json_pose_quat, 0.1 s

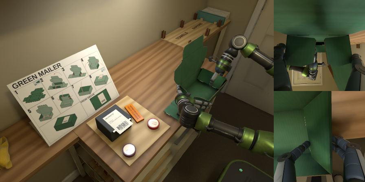R 538 -99 43, 10 0 -99, -1 -100 0, 47, tips 0 -33 145, 12 31 147, -12 31 146. L 561 101 52, 4 -92 -39, 100 0 10, 126, tips 0 93 135, 12 -91 138, -12 -95 135. Base. Camera 317 808 720, 49 -54 -68, -74 -68 1
{"right": {"position": [0.538, -0.099, 0.043], "rotation": [0.001, 0.999, -0.004, 0.052], "gripper": 0.047, "thumb": [0.000, -0.033, 0.145], "index": [0.012, 0.031, 0.147], "middle": [-0.012, 0.031, 0.146]}, "left": {"position": [0.561, 0.101, 0.052], "rotation": [0.418, 0.608, 0.572, -0.358], "gripper": 0.126, "thumb": [0.000, 0.093, 0.135], "index": [0.012, -0.091, 0.138], "middle": [-0.012, -0.095, 0.135]}, "base": [0.000, 0.000, 0.000]}

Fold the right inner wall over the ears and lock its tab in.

{"right": {"position": [0.538, -0.098, 0.043], "gripper": 0.046, "thumb": [0.000, -0.034, 0.145], "index": [0.012, 0.029, 0.146], "middle": [-0.012, 0.029, 0.146]}, "left": {"position": [0.561, 0.100, 0.052], "rotation": [0.415, 0.609, 0.572, -0.360], "thumb": [0.000, 0.090, 0.137], "middle": [-0.012, -0.093, 0.137]}}
